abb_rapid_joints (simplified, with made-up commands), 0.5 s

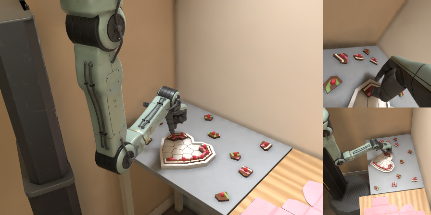R joints -35 -5 107 7 -66 -12, 433 298 867, 0 0 -100, 70 72 0, 9, tips 19 36 149, 21 77 150, 8 52 86, -13 48 79. Torso joints 756. Camera -115 -803 1719, 35 78 -52, 90 -43 -4
MoveAbsJ [-34.8,-5.1,107.3,7.5,-65.6,-12.0], v10, fine, tool0;
g_MoveTo 9.4;
Set_thumb [19.1,36.1,148.7];
Set_index [20.9,77.0,150.2];
Set_middle [7.8,52.3,85.7];
Set_ring [-13.4,48.1,79.1];
Set_torso [755.6];

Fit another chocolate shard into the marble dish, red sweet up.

MoveAbsJ [-38.6,7.9,93.0,6.8,-64.4,-11.0], v200, fine, tool0;
g_MoveTo 9.5;
Set_thumb [19.2,35.9,148.7];
Set_index [20.3,77.4,150.1];
Set_middle [7.6,52.4,89.7];
Set_ring [-13.4,48.1,79.3];
